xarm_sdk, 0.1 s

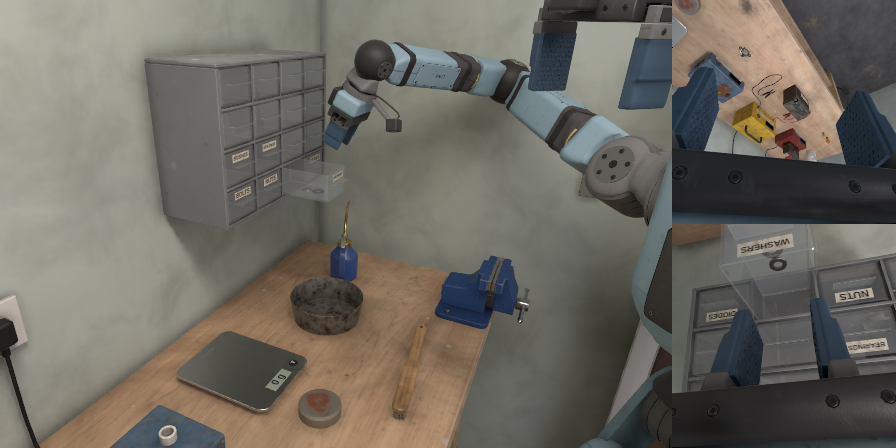R 453 -648 444, 30 -30 -90, 70 71 0, 40. L 429 -51 625, 0 0 -100, 0 100 0, 94. Camera 779 281 671, -31 -87 -39, -95 32 2
right.set_servo_cartesian([452.7, -647.8, 443.8, -180.0, 25.3, 135.3])
right.set_gripper_position(359)
left.set_servo_cartesian([429.5, -50.9, 624.5, 180.0, -0.1, 180.0])
left.set_gripper_position(850)

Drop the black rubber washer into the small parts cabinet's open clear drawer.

right.set_servo_cartesian([435.8, -616.0, 458.8, -179.9, 25.1, 135.3])
left.set_servo_cartesian([429.3, -50.8, 624.6, 180.0, 0.0, 180.0])
